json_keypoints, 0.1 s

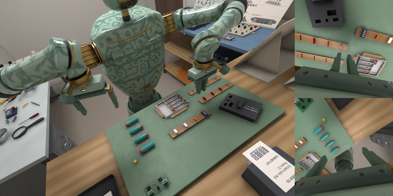R 411 -284 199, -1 0 -100, -38 -93 0, 110. L 480 128 84, 1 -1 -100, -1 -100 1, 19. Base. Camera 822 -239 533, -69 23 -68, 48 86 -20
{"right": {"points": [412.1, -284.6, 318.9, 435.3, -224.3, 198.7, 385.9, -344.6, 199.1]}, "left": {"points": [478.5, 129.6, 204.0, 479.4, 108.8, 84.3, 479.7, 147.5, 83.8]}, "base": [0.0, 0.0, 0.000]}

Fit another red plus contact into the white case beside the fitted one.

{"right": {"points": [412.1, -284.3, 318.8, 435.3, -224.1, 198.5, 386.0, -344.4, 199.1]}, "left": {"points": [485.3, 182.6, 203.5, 485.9, 162.6, 83.6, 486.1, 201.4, 83.4]}}
